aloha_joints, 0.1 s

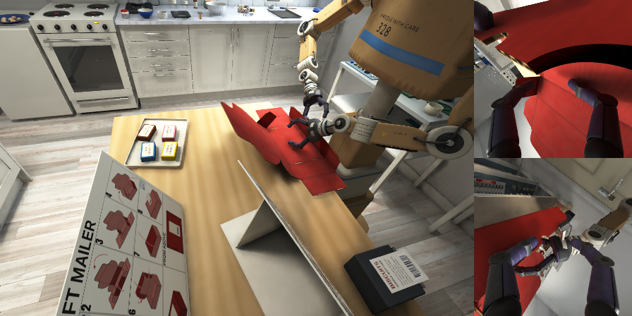R joints 29 44 -89 103 2 7 -1, 268 -34 933, 23 91 -34, -46 41 79, 54, tips 0 -33 146, 0 37 147. L joints 24 19 -61 86 -20 -25 2, 384 -21 878, 40 -66 -64, 16 73 -66, 54, tips 0 33 145, 0 -37 146. Torso joints 640. Base. Camera 859 628 1465, -25 -67 -70, -96 28 6
[0.415, 0.324, -1.073, 1.494, -0.356, -0.441, 0.029, 0.43, 0.000, 0.033, 0.145, 0.000, -0.037, 0.146, 0.504, 0.771, -1.560, 1.800, 0.031, 0.120, -0.016, 0.43, 0.000, -0.033, 0.146, 0.000, 0.037, 0.147, 0.640, 0.000, 0.000, 0.000]

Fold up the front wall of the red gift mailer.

[0.406, 0.321, -1.079, 1.464, -0.351, -0.419, 0.021, 0.66, 0.000, 0.063, 0.145, 0.000, -0.038, 0.147, 0.628, 0.716, -1.590, 1.726, -0.055, 0.074, -0.031, 0.43, 0.000, -0.034, 0.146, 0.000, 0.038, 0.147, 0.640, 0.000, 0.000, 0.000]
